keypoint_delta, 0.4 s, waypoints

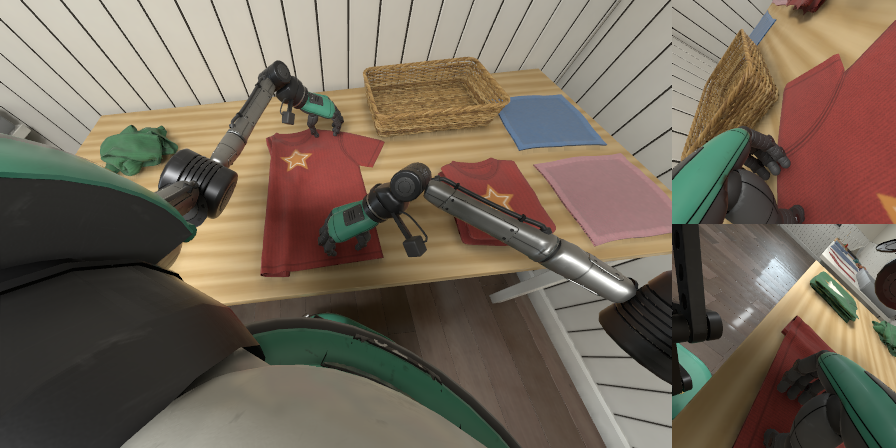R -1 473 207, -3 100 0, -99 -3 -14, 43, tips 14 18 124, 21 76 125, 4 76 125, -13 76 122, -28 78 109. L -56 474 610, 0 98 21, -99 3 -13, 43, tips 14 -18 124, 21 -76 125, 4 -76 125, -12 -77 122, -28 -78 109. Base. Head 26 54. Camera 492, -4 87 50, 100 5 0

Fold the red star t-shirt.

R500507500504501500495500499t501499500i500500500m500500500r500500500l500500500 L500506500504499501495499500t500500500i500501500m500500500r500500500l500500500 B500500500
